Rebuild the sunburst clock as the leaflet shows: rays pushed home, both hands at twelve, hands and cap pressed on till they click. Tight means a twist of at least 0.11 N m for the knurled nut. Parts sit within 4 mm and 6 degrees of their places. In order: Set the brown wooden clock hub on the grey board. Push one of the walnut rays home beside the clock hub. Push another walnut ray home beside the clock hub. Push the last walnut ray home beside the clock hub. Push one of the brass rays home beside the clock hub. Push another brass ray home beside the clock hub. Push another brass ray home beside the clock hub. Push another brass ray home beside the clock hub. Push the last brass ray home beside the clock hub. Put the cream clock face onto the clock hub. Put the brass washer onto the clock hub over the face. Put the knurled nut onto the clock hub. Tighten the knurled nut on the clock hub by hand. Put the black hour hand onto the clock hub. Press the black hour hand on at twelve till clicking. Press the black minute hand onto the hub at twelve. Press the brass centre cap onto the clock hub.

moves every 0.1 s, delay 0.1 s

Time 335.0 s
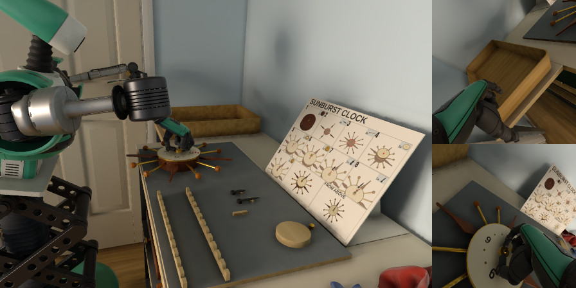C520 R472602502500600500600500508010t517529607i519563609m507545562r490543556l478541551e465537418 L432592616500600500400500496062t515506624i515401625m506457574r490460566l478461560e330558590

L498491499
L497480498
L497468495
L500463489498502501500
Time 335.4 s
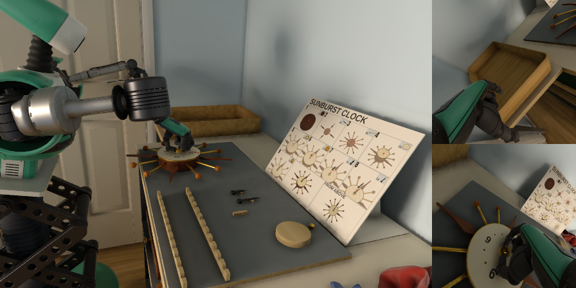C520 R472602502500600500600500508010t517529607i519563609m507545562r490543556l478541551e465537418 L431585615500600500400500496062t515506624i515401625m506457574r490460566l478461560e330557590

L512472475492509504500
L524485462485516507500
L533496452481521509500
L535500449481521509500
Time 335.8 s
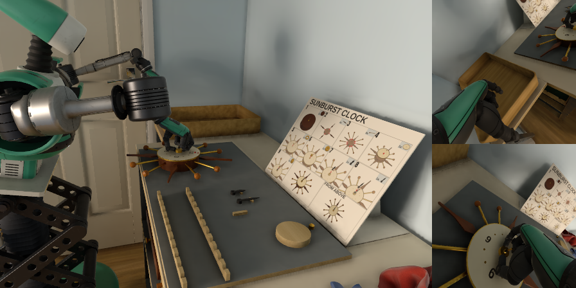C520 R472602502500600500600500508010t517529607i519563609m507545562r490543556l478541551e465537418 L439577601490598484402493516062t515506624i515401625m506457574r490460566l478461560e341549594

L536502448481521509500
L536502448481520509500e557475504
L536503448481520509500e562478500
L535503448481520508500e565484494
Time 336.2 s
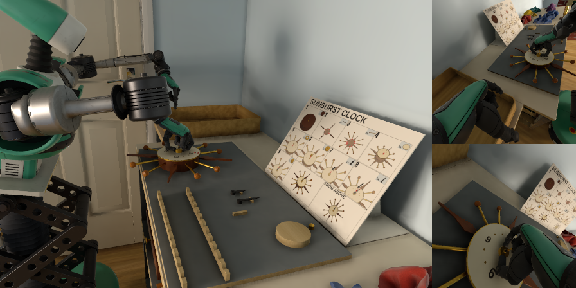C520 R472602502500600500600500508010t518529607i519563609m507545562r490543556l478541551e465537418 L450577581472590467410488543062t515506624i515401625m506457574r490460566l478461560e358541596

L531506450482519508500e561493489
R500499499 L526507452485517507500e555506488
L518508457490510504500
L511511462
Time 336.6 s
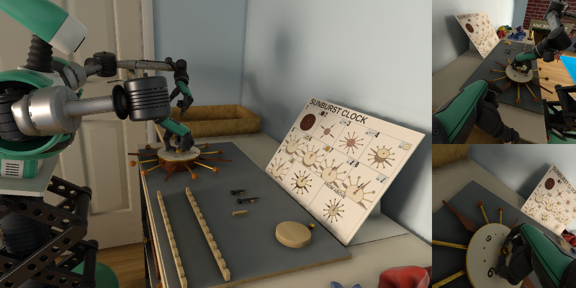C520 R472602502500600500600500508010t518529607i519563609m507545562r490543556l478541551e465537418 L461579560452577458426490567062t515506624i515401625m506457574r490460566l478461560e383537592

L506510465
L504512465
L503514465500500500500
L502514465
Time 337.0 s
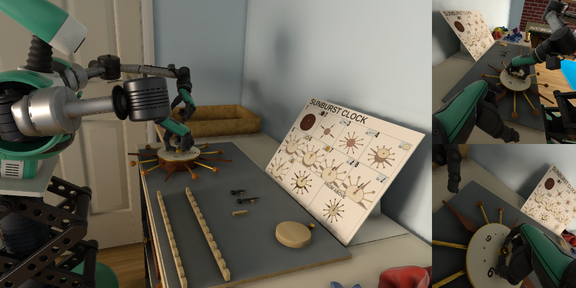C520 R472602502500600500600500508010t518529607i519563609m507545562r490543556l478541551e465537417 L464584546451576457427491568062t515506624i515401625m506457574r490460566l478461560e387540591

L502514465e507500497
L502513466
L502511472
L500509480
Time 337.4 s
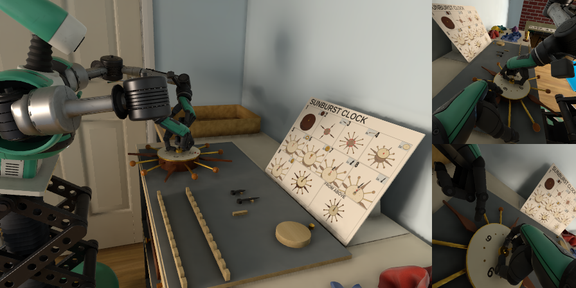C520 R472602502500600500600500508010t519529607i519563609m507545562r490543556l478541551e465537417 L464590532451576457427491568062t515506624i515401625m506457574r490460566l478461560e390541589

L500504490
L500501496
hold
hold
hold
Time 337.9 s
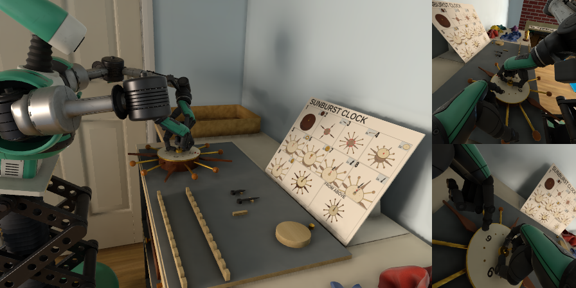C520 R472602502500600500600500508010t519529607i519563609m507545562r490543556l478541551e465537418 L464592528451576457427491568062t515506624i515401625m506457574r490460566l478461560e392542589

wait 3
Rt501513494i503483489
L499500500
hold
hold
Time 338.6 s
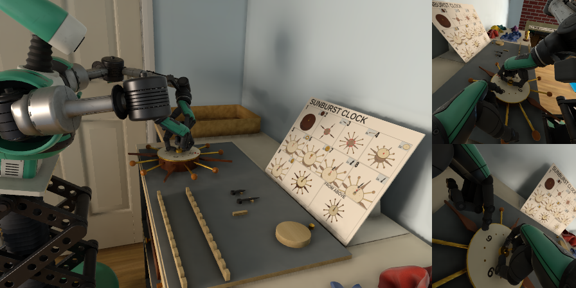C520 R472602502500600500600500508010t518529607i518563609m507545562r490543556l478541551e465537417 L464592528451576457427491568062t515506624i515401625m506457574r490460566l478461560e391542589

L500499500
hold
L499500500
L499504498
L498509496
L498511495
L498510495
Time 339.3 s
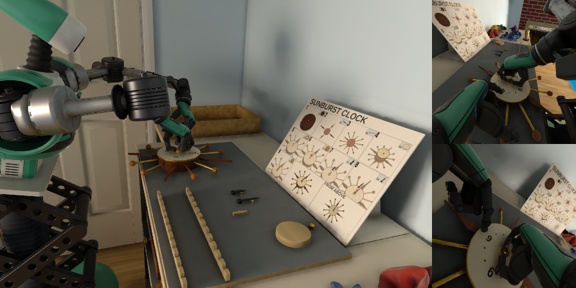C520 R472602502500600500600500508010t518529607i518563609m507545562r490543556l478541551e465537417 L464594528451576457427491568062t515506624i515401625m506457574r490460566l478461560e392543589

L499508497
L500506498
L500505500
L499504500
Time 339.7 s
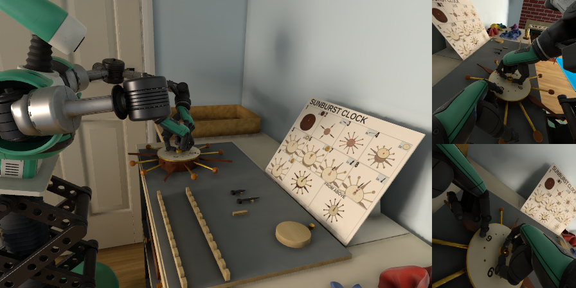C520 R472602502500600500600500508010t518529607i518563609m507545562r490543556l478541551e465537417 L464597526451576457427491568062t515506624i515401625m506457574r490460566l478461560e392544589

Rt500513494 L499504500
hold
Li498499500
hold
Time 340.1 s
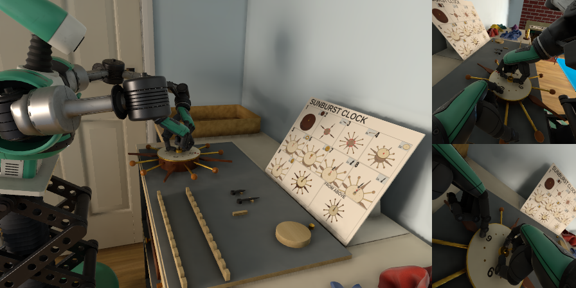C520 R472602502500600500600500507010t518529607i518563609m507545562r490543556l478541551e465537417 L464598527452576456427492567062t515506624i517401625m506457574r490460566l478461560e392545589

Li497499500
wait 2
R500499500500505500500
R500499500500510500500 Li496498499
R500499500500517499500
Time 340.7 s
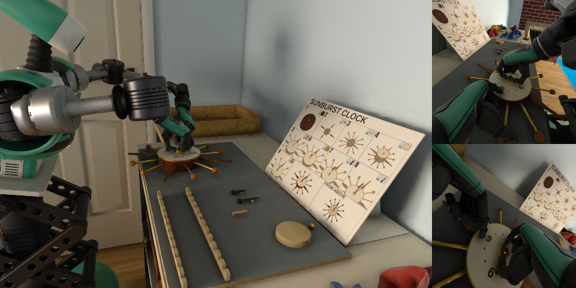C520 R472602502500600500600500503010t517529607i518563609m507545562r490543556l478541551e465537418 L464598526452576456427493568062t515506624i516402626m506457574r490460566l478461560e392545589

R500499500500521499500
R500499499500520500500e498500518
R500500499500515500500 Li496498499
R500500498499509500500
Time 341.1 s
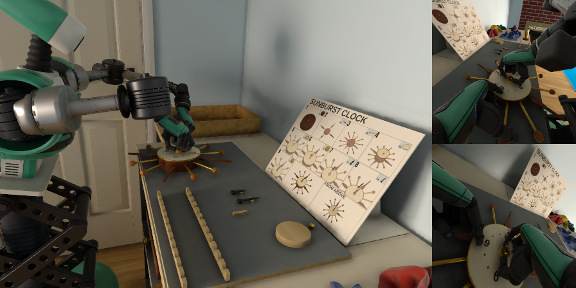C520 R472601502500600501598500478010t513529607i519563609m507545562r490543556l478541551e464538425 L464598526452576456427493568062t515506624i516401625m506457574r490460566l478461560e392545589

hold
hold
Rt507513493
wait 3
Rt504507497i501491495 Li496499499
Rt499500500i500499500
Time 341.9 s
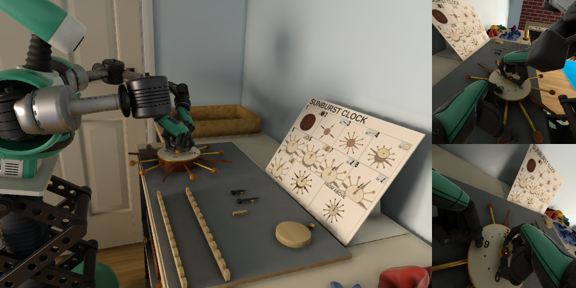C520 R472602502500600500596500474010t513529607i519563609m506545562r490543556l478541551e464538426 L464598526452576456427493568062t515506624i515400625m506457574r490460566l478461560e392545589

Rt500499500i500501500 Li495500499
R500500499t500498500i500502500
Rt500497500i500503500 L500503500i496500500
Rt500497500i500503500
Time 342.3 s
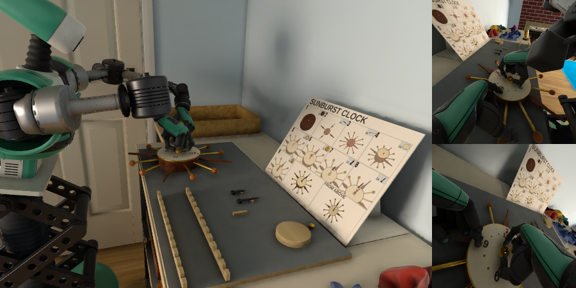C520 R472601502500600500596500473013t513527607i519565609m507545562r490543556l478541551e464538427 L464598526452576456427493568062t515506624i514401625m506457574r490460566l478461560e392545589

Rt501494500i499507499m500499504r500498503l500500502
Rt502497499i498505498m500498507r500499503l500499503
Rt503498499m500499508r500498507l501498506
Ri499500499m500499507r500500504l501498505
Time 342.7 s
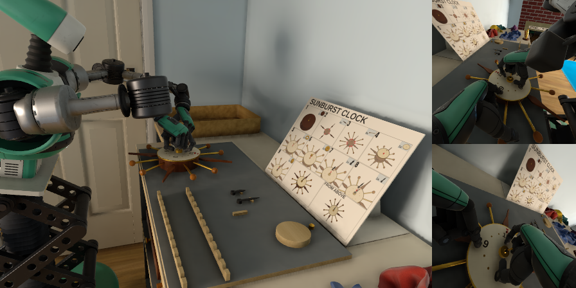C520 R472601502500600500596500473019t514523606i517571608m507543569r490542559l478540554e464538427 L463598526452576456427493568062t515506624i514401626m506457574r490460566l478461560e392545589

Rt502500500m500500505r500499503l500500503 Li497499499
Rr500500502l500500502
R501495500m500500502r500500502l500500502 L500498501
R501486500r500500502 L500490503
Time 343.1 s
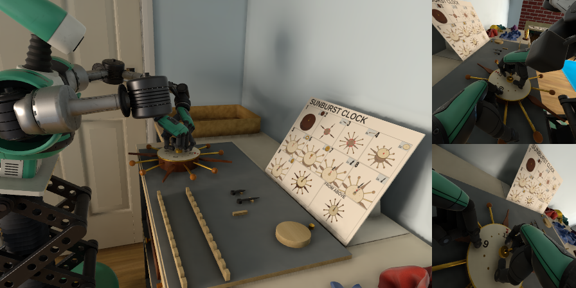C520 R472601502500600500596500473019t516523606i517571608m507543573r490541563l478540558e464538427 L464598526452576456427493568061t515506624i515402626m506457574r490460566l478461560e392545589

R500477500r500500502 L499482509e496490501
R499471500e497484497 L499478516501500500500i501497499e494489502
R502470496500501500500r500499501e495475495 L498478527i503497499e492492503
R508472490500503500500r500499501e495475489 L497480539e490496504
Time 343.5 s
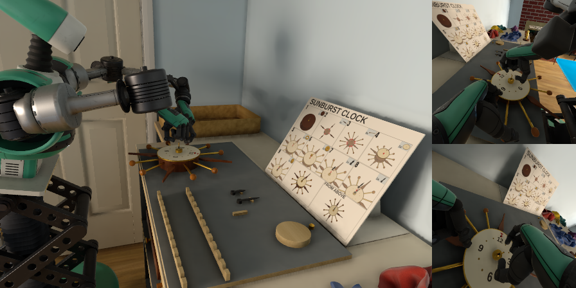C520 R472592502500600500596500473019t516523606i517571608m507543574r490541565l478539559e464534426 L463591531452576457427492568060t515506624i513404626m506457574r490460566l478461560e390542589

R518480478500506500500e498485478 L496478544e489497504
R530490463500509500500e501496465 L496473540e492493502
R538498451500512500500e501503456 L491474531504494498500i500496499
R541500447500513500500e499505457 L484481521510484494500
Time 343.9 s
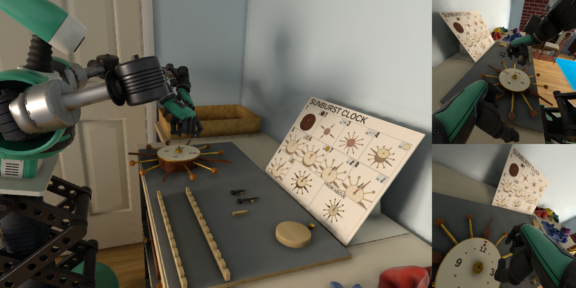C520 R481585491500600500593500464019t516523606i517571608m507543574r490540566l478539559e462528417 L462582548452577457426492567060t515506624i515405627m506457574r490460566l478461560e386540591

R540500447500513500500e496504459 L476489517515476491500
R540499448499513500500e494503462 L472492515516473490500
R540499448499513500500e493504466 L472492514516473490500
R540502448499513500500e493506470 L473495514517473492500
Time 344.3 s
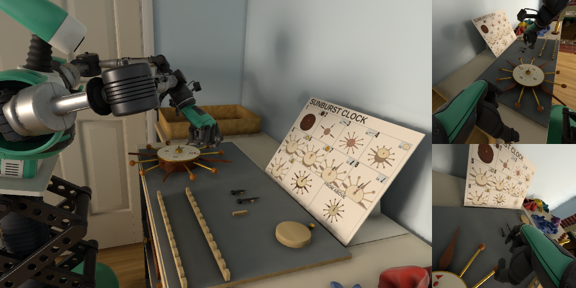C520 R497585469500600500585500447019t516523606i517571608m507543574r490540566l478539559e461529400 L454577555477589462407492537061t515506624i515402626m506457574r490460566l478461560e364539596

R539506451500513500500e493506474 L476494514518473494500
R535516457500512499500 L476494514519473497500
R525528469499508499500 L476495513519474499500
R513539484499504499500 L477495513519475500500
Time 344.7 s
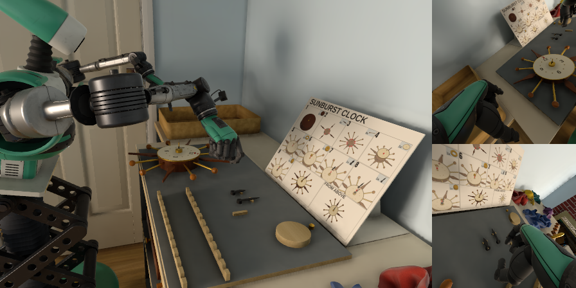C520 R512589450500600501575500434019t516523606i517571608m507543574r490540566l478539559e458532389 L444575562496598480400496498061t515506624i515402626m506457574r490460566l478461560e344547595

R503540494 L481496511516479500500
R500532499 L487497508511485500500
R500518501 L492498505506492501500
R499508501 L496500502503497501500
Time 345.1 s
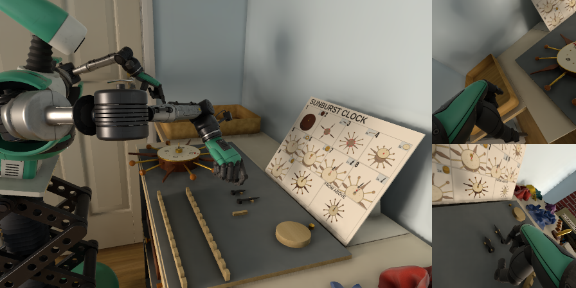C520 R514604447500600500573500432019t516523606i517571608m507543574r490540566l478539559e459539388 L438574566501600498404501472061t515506624i515402626m506457574r490460566l478461560e339550594

hold
hold
hold
hold
R506502501500499500500t501503500i500498500
